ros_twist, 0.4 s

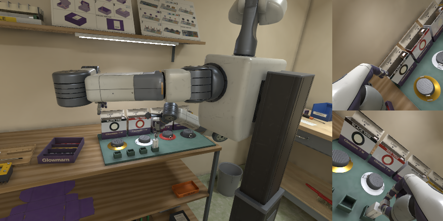R 443 53 111, 14 -4 -99, 93 -33 15, 0, tips 15 38 123, 16 58 125, 7 45 64, -10 43 57, -21 42 52. L 618 284 244, 0 -1 -100, -81 58 -1, 96, tips 15 12 123, 24 -102 125, 6 -106 125, -10 -40 66, -21 -39 59. Camera -304 657 564, 71 -63 -31, -65 -76 7

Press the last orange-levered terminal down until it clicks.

right_twist: {linear: {x: 0.001, y: -0.002, z: -0.013}, angular: {x: -0.01, y: 0.00, z: -0.01}}
right_gripper: {position: 0.000}
right_thumb: {thumb_x: -0.003, thumb_y: 0.003, thumb_z: -0.001}
right_index: {index_x: 0.000, index_y: 0.000, index_z: 0.000}
right_middle: {middle_x: 0.000, middle_y: 0.000, middle_z: 0.000}
right_ring: {ring_x: 0.000, ring_y: 0.000, ring_z: 0.000}
right_little: {little_x: -0.001, little_y: 0.000, little_z: -0.003}
left_twist: {linear: {x: 0.000, y: 0.000, z: 0.000}, angular: {x: 0.00, y: 0.00, z: 0.00}}
left_gripper: {position: 0.096}
left_thumb: {thumb_x: 0.000, thumb_y: 0.000, thumb_z: 0.000}
left_index: {index_x: 0.000, index_y: 0.000, index_z: 0.000}
left_middle: {middle_x: 0.000, middle_y: 0.000, middle_z: 0.000}
left_ring: {ring_x: 0.000, ring_y: 0.000, ring_z: 0.000}
left_little: {little_x: 0.000, little_y: 0.000, little_z: 0.000}
